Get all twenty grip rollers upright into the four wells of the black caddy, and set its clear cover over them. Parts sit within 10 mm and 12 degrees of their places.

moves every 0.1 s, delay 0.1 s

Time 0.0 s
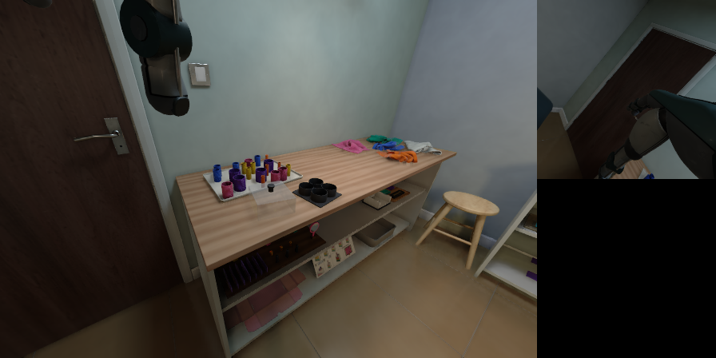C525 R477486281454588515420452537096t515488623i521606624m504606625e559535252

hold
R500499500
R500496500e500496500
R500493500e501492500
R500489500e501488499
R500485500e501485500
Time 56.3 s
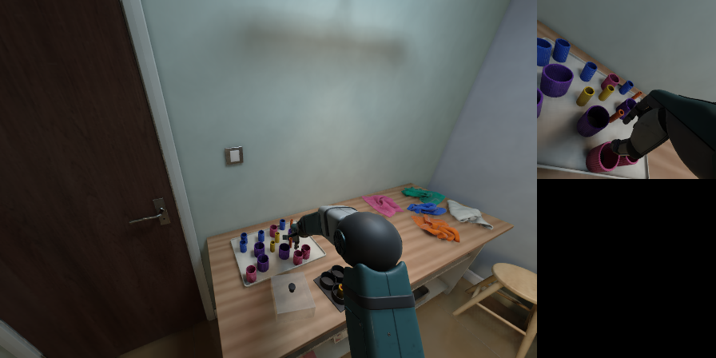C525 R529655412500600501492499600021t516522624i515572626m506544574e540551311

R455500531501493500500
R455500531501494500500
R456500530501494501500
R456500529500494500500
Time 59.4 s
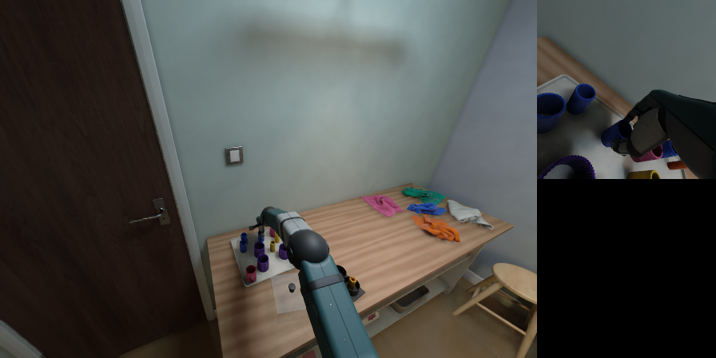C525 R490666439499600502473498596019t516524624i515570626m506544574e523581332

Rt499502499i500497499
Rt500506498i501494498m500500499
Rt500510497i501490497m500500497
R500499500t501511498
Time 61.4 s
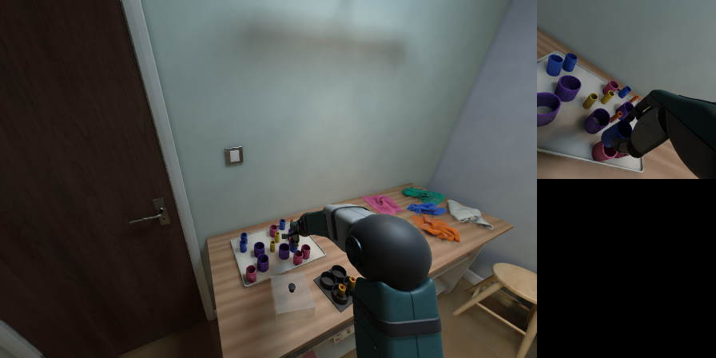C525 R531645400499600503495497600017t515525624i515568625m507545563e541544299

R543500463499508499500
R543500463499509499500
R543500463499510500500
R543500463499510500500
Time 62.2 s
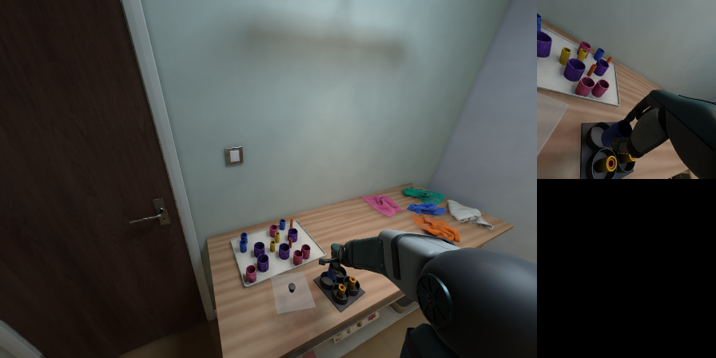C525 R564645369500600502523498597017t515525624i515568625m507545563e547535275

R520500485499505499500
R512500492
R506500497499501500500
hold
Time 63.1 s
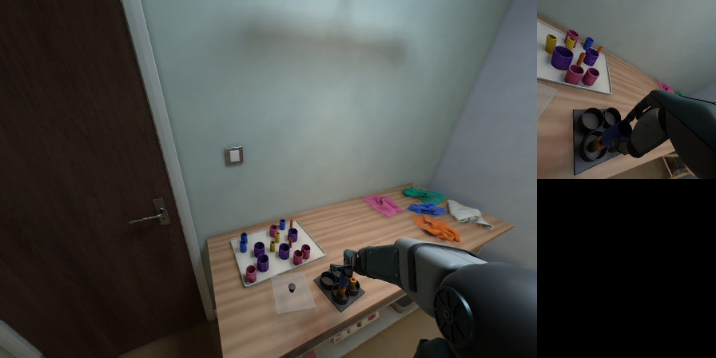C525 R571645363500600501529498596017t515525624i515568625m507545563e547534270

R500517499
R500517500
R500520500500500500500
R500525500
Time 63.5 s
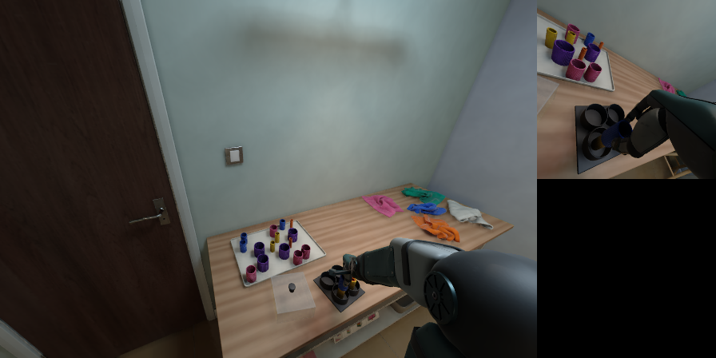C525 R571652363500600502530499595017t515525624i515568625m507545563e549535277

R499528500
R499527499
R500520500
R500512500
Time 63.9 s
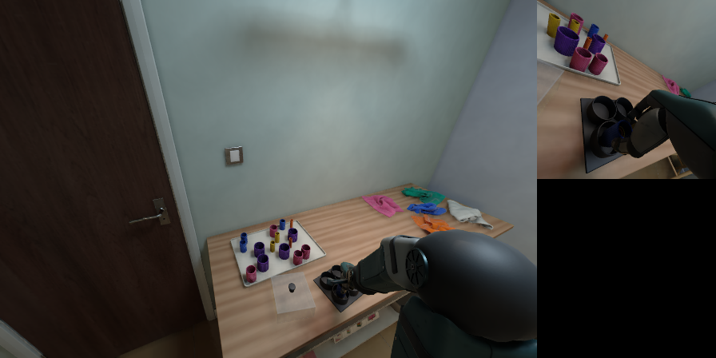C525 R571664362500600501530499595017t515525624i515568625m507545563e552538287

R500506500
hold
hold
hold
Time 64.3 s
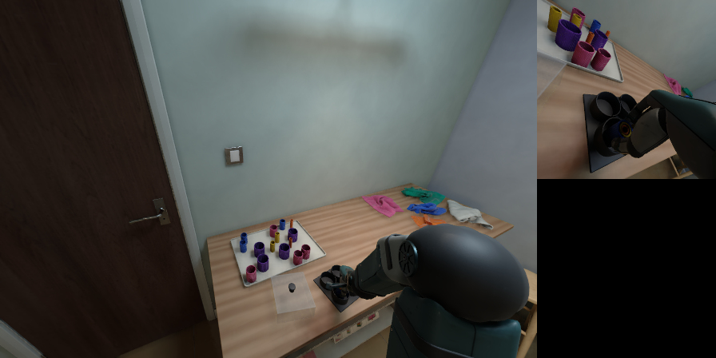C525 R571666363500600502530499595017t515525624i515569625m507545563e553539288

Rt500505499i501495499
Rt500501500i500499500
Rt500498500i500502500
Rt500496500i500504500
Rt500494500i500506500m500499503
Rm500499506
Rm500500506
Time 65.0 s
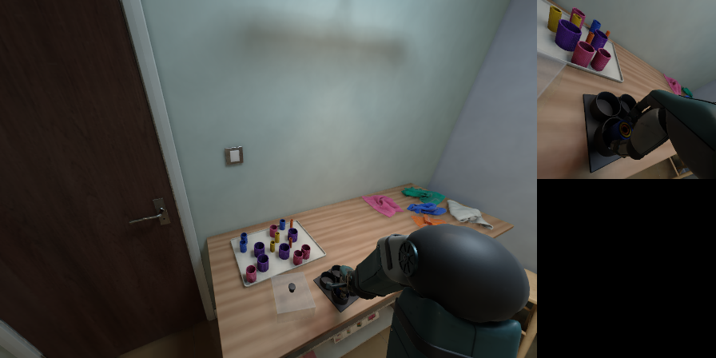C525 R571666363500600502530499595026t515519624i515575625m507544566e553539288

Rm500500506
R500495500m500500505
R500487500m500500504
R497476501500499500500
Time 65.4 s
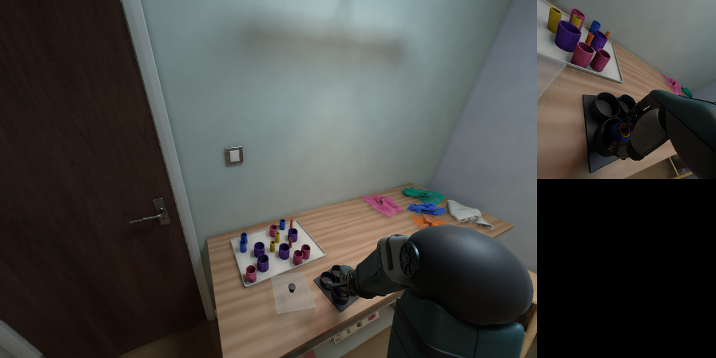C525 R571664362500600501530499595027t515518624i515576625m507544572e552539288

R491464505500496500500
R478465512500492499500m500500501
R463478521500487499500
R454492526500485498500
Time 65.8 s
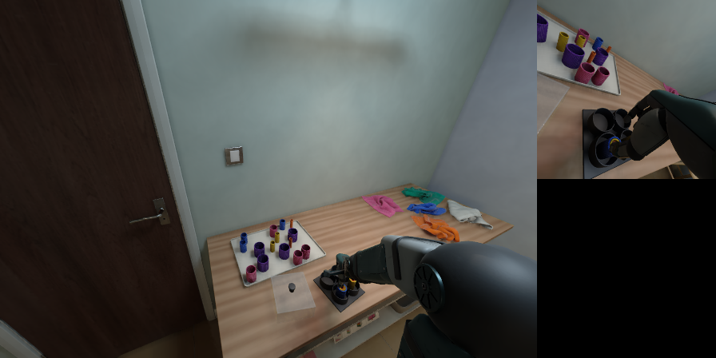C525 R565651366501600502522498598027t515518624i515576625m507544574e549535278

R449498528500484498500
R448500528500484498500
R447500528500485498500
R447501528500485498500
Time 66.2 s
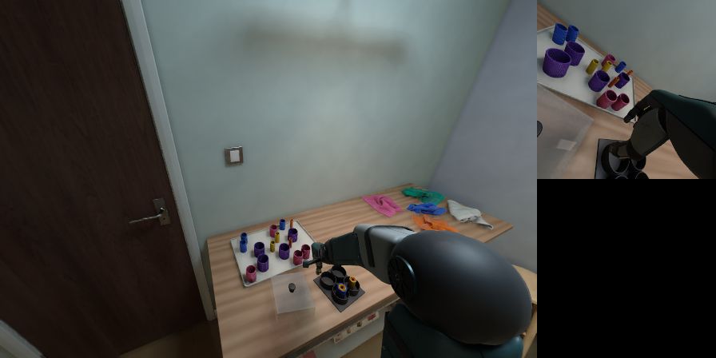C525 R545650378504600502498498600027t515518624i515576625m507544574e545537283

R446501528501486498500
R446501528501487499500
R447501528501487499500
R447501527501487498500
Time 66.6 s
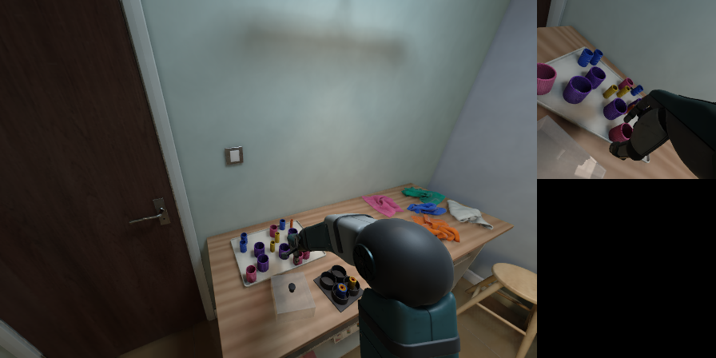C525 R521650391507600503476499597027t515518624i515576625m507544574e538542295

R447501527501488498500
R447501527501489499500
R448501527502489499500
R448500527502490499500
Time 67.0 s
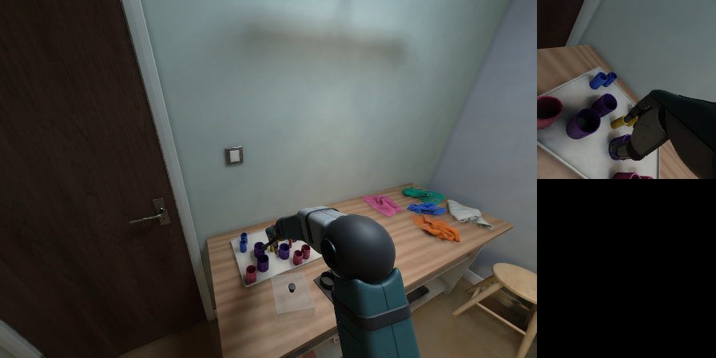C525 R503650402509599505461499592027t515518624i515576625m507544574e532546303

R448500527501490499500
R449501527501490498500
R450503527502491498500
R455505524502492499500
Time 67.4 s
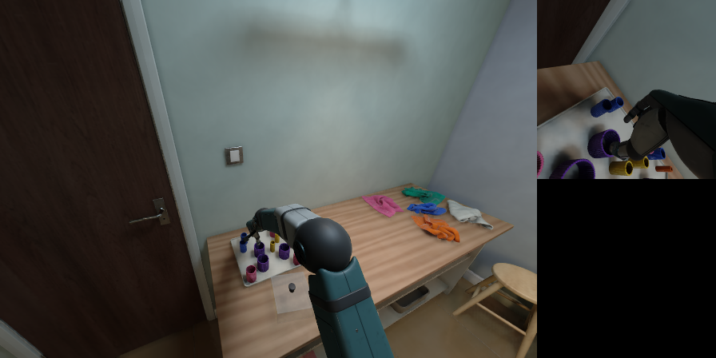C525 R479650415511599508447499585027t515518624i515576625m507544574e521559315

R463508519502494499500
R475510512501496500500
R488509506
R495506502
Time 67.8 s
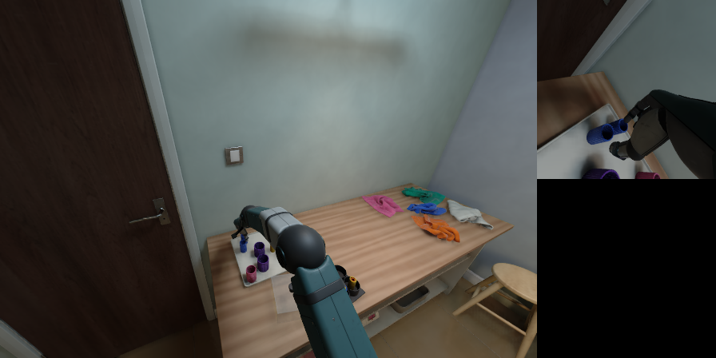C525 R468654421512599510442499581027t515518624i515576625m507544574e516566320

hold
hold
hold
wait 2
R501507500
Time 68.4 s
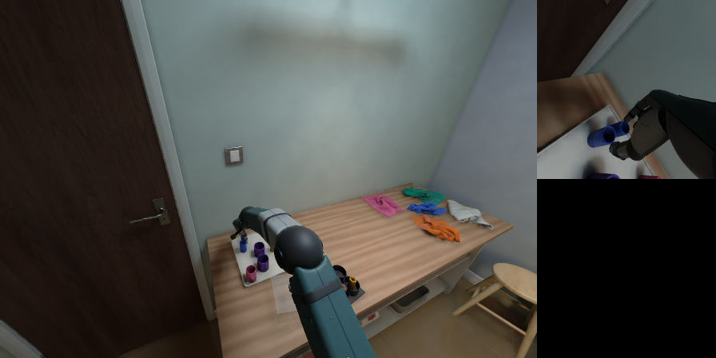C525 R467655421511599510442498581027t515518624i515576625m507544574e515568321

R500514500
R500521500
R500523499501499500500
R500519499
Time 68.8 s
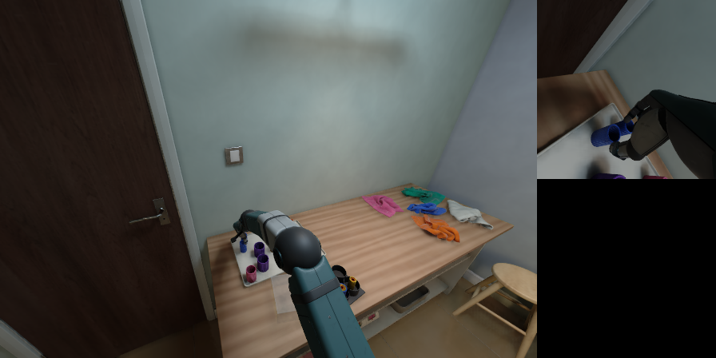C525 R468661421511599510441498581027t515518624i515576625m507544574e514571323

R500512500500500500500
R500506500
hold
hold
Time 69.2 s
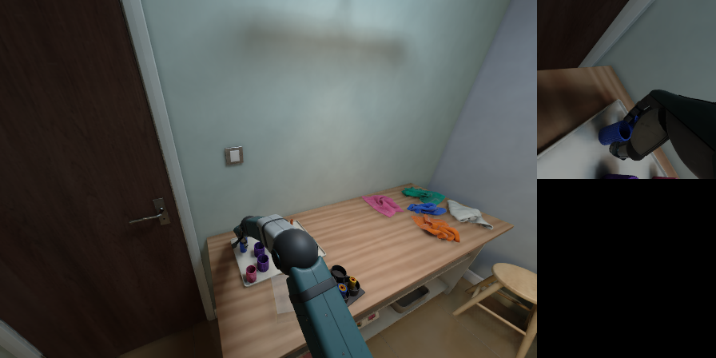C525 R467666421511599511441498581027t515518624i515576625m507544574e514572324

hold
Rt500505500i500495500
hold
Rt500505500i500495500
Rt500504500i500495500
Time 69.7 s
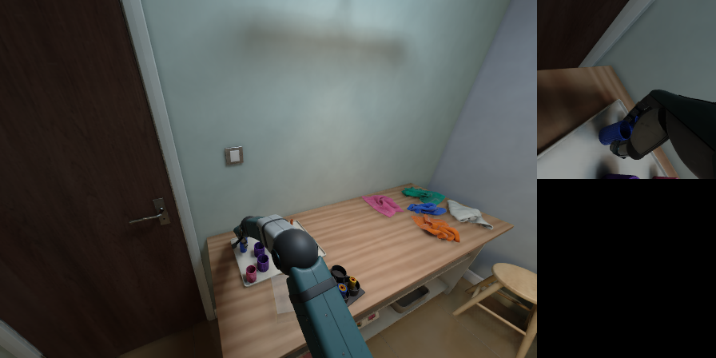C525 R467666421511599511441498581021t515522624i515572625m507544574e514572324

Rt500504500i500495500
Rt500501500i501498500
Rt500505499i501495499m500500499
Rt501509498i502491498m500500497
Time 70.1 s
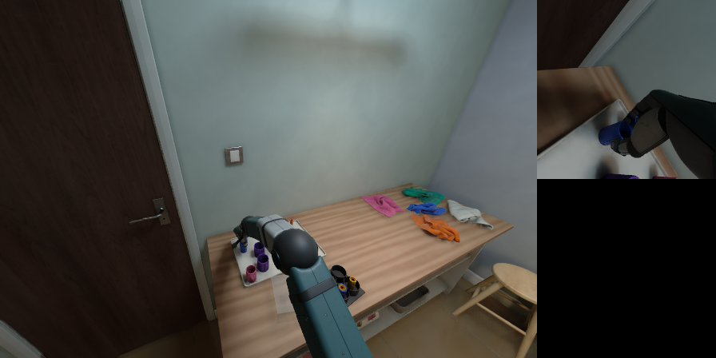C525 R467666421511599511441498581019t515523625i515569626m507544574e514572324

R500495500t501510498i501490498
R500487500t501511498i501489498m500500497
R501473500m500500497
R501458500m500500497
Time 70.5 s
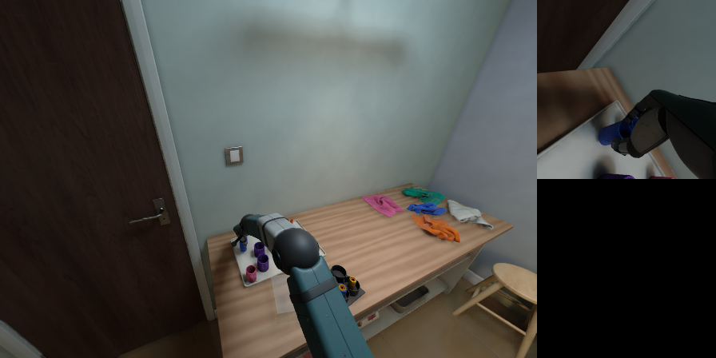C525 R467662421511599511441498581017t515524624i515568626m507544571e514571323

R510456496500501500500m500500497
R527465488500503500500
R542478482500505500500m500500497
R550489480500506500500
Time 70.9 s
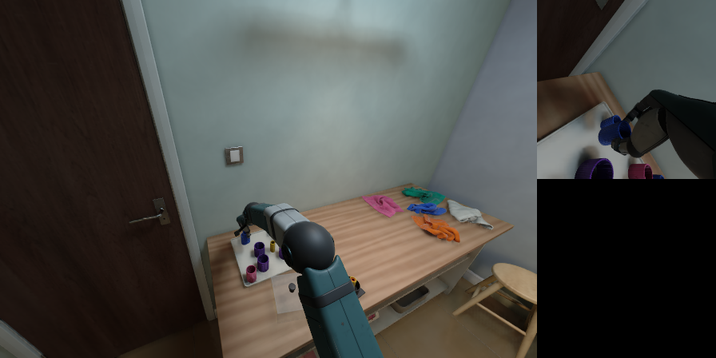C525 R478645417512599511445497583017t515524624i515568626m507544567e521558314

R552497479499507500500m500500497
R553500479499508500500
R553500479499508500500
R554500478499508499500m500501498
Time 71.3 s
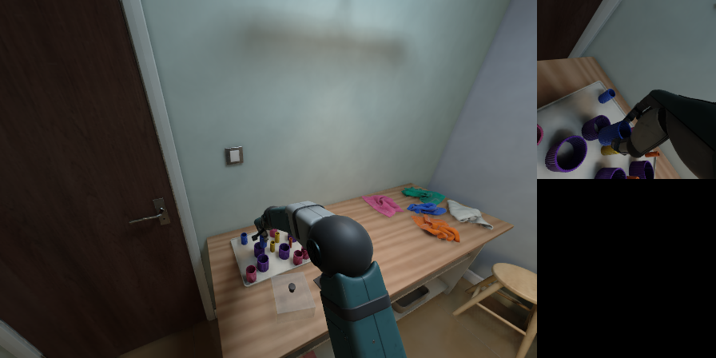C525 R497645408512599510453497588017t515524624i515568626m507544564e528550307

R554500478499508499500
R554500479500509500500
R554500479500510500500
R554500479499510500500
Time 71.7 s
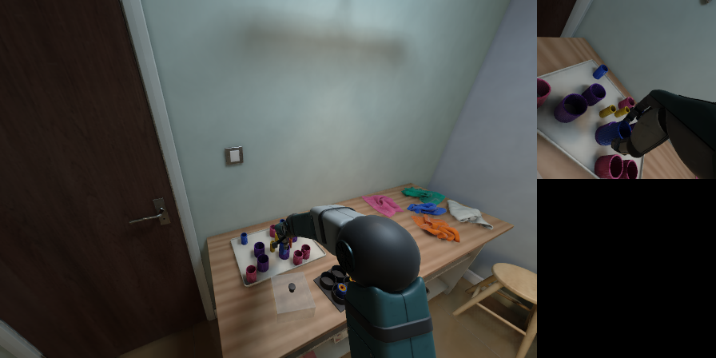C525 R519645399513599508465497594018t515524624i515568626m507545562e536543298

R554500479499510499500
R555500479500510499500
R555500479500511499500
R555500479499512500500
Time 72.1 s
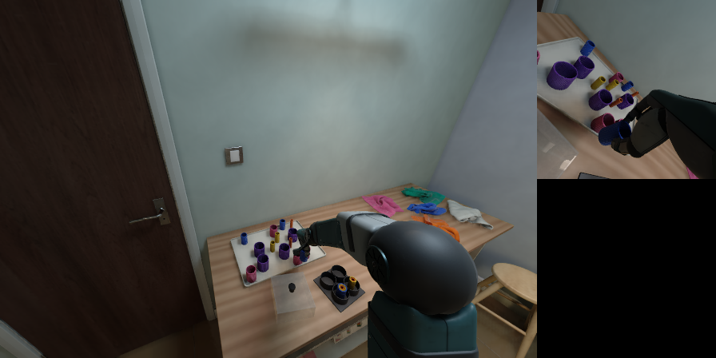C525 R543645388515599505481497598018t515524624i515568626m507545562e544538288

R555500479499512500500
R555500479500512499500
R555500479500513499500
R555500478500513500500
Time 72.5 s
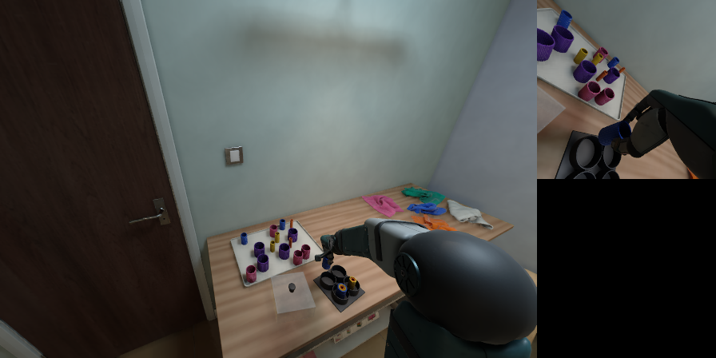C525 R563645380515599503497497600018t515524624i515568626m507545562e547537283

R551500480499512500500
R543500484499510499500
R532499489500507499500
R520499493500504499500
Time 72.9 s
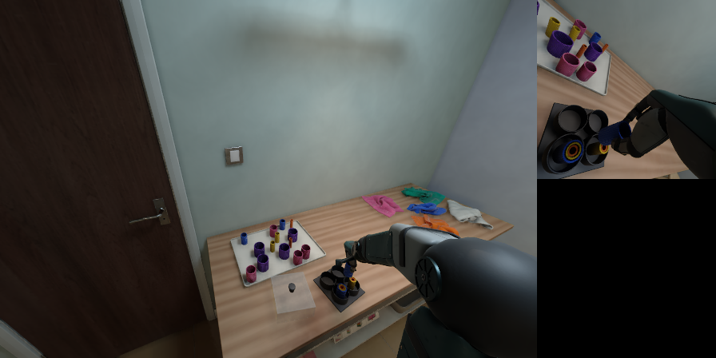C525 R582645372516599500514498599018t515524624i515568626m507545562e551536279

R510500496500502500500
Rt502511497
hold
hold
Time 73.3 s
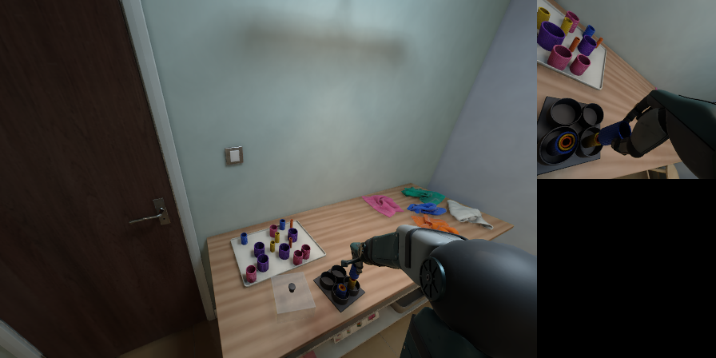C525 R585645371516599500516498599018t516524624i515569626m507545562e551536279

R501500500
R501500500500500500500
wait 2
R500506500501500500500
R501513499502500499500
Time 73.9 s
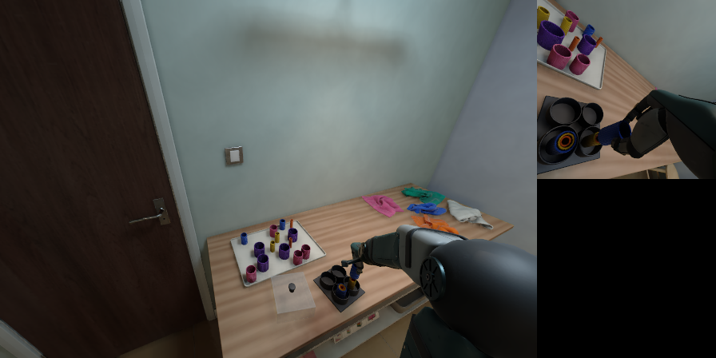C525 R585645371516599499517498599018t516524624i515569626m507545562e551536279

R501517499
R501517500
R500521500
R500525500
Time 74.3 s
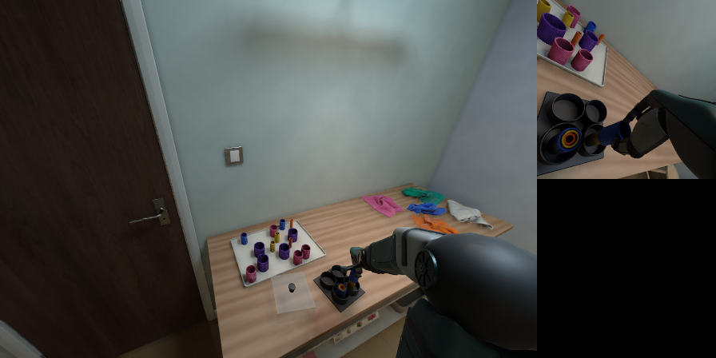C525 R585651371517599501516496599018t516524624i515569626m507545562e553537283

R500527500
R500526500
R500520500
R500513500
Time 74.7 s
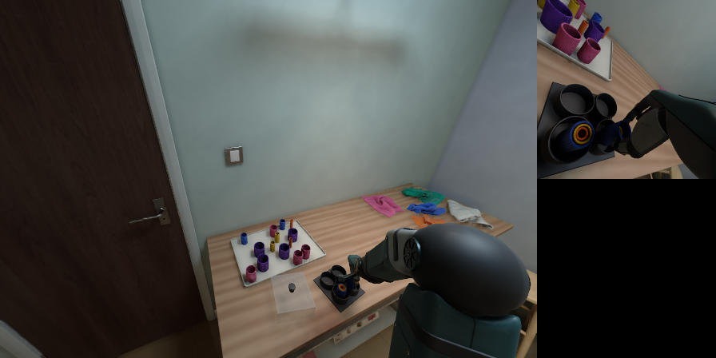C525 R585663371517599501517496599018t516524624i515569626m507545562e557541293

hold
R500501500
R500500500
hold
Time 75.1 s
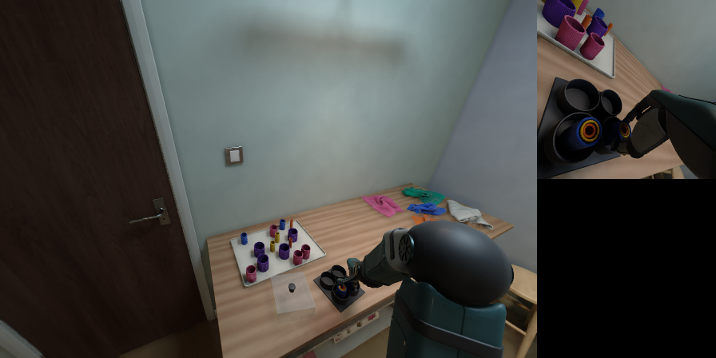C525 R585665371517599501516496599018t516524624i515569626m507545562e557542294

Rt501508499i501492498
Rt500503500i500497500
Rt500499500i500501500
Rt500497500i500503500
Rt500495500i500505500
Rt500493500i500507500m500499505
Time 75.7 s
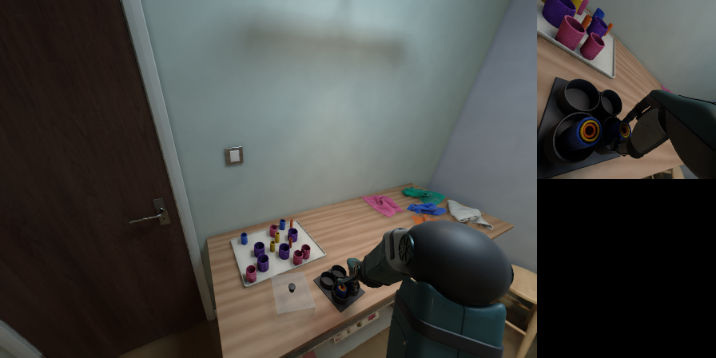C525 R585665371517599501516496599021t516522624i515571626m507545562e557542294

Rt500497500i500505500m500498507
Ri500502500m499499508
R500499500m499500506
R500493500m500500505
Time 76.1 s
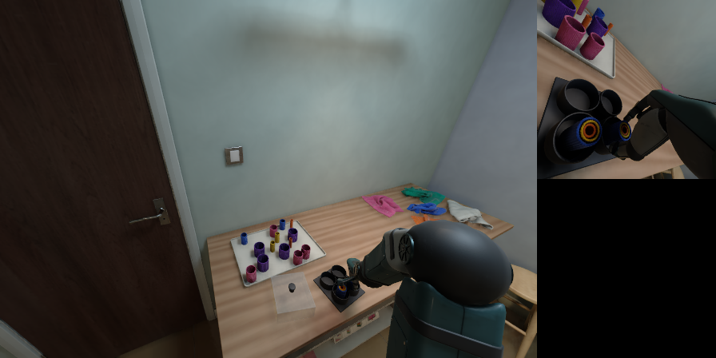C525 R585665371517599501516496599028t516518624i515577626m507543569e557542294

R499485501m500500503
R492477509500499501500
R483475518500498503500
R474482528500497503500
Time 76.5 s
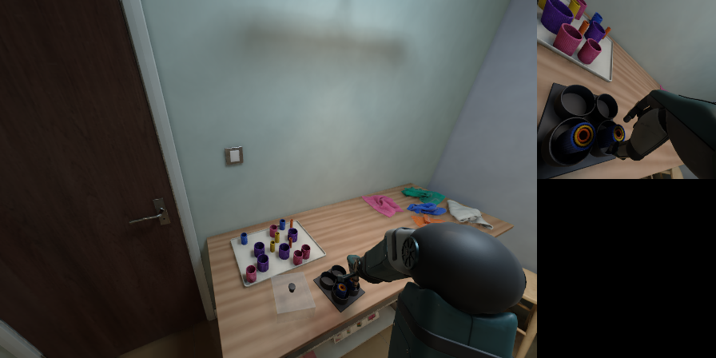C525 R583658373516599501515496599027t516518624i515577626m506543574e554540289

R467491535501496504500
R464497538500495504500
R463499538500496504500
R463500538500497505500
